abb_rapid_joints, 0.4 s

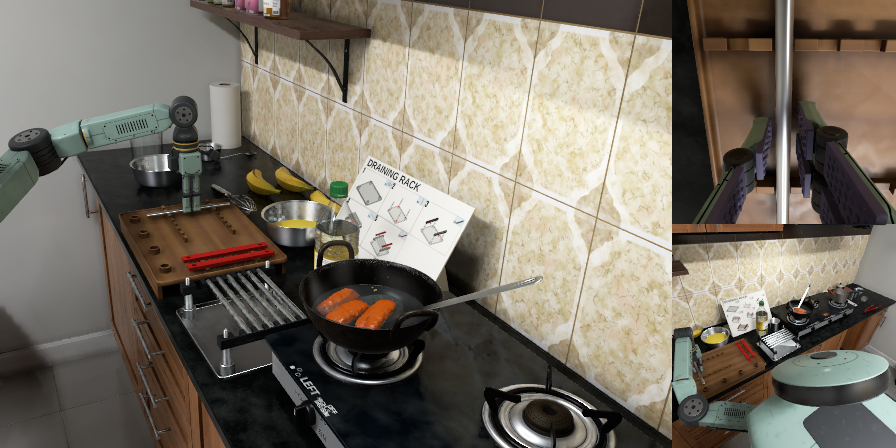R joints -64 103 80 77 80 103 -17, 760 237 71, 1 1 -100, 2 -100 -1, 19. Torso joints 572. Base. Camera 364 -1334 699, 43 81 -39, 89 -46 4
MoveAbsJ [-63.5,103.4,79.6,76.9,79.7,102.6,-17.0], vmax, fine, tool0;
g_MoveTo 19.0;
Set_torso [571.6];
Set_base [0.0,0.0,0.0];

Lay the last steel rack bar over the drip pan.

MoveAbsJ [-63.9,102.9,79.8,77.6,79.8,102.3,-17.2], vmax, fine, tool0;
g_MoveTo 6.0;
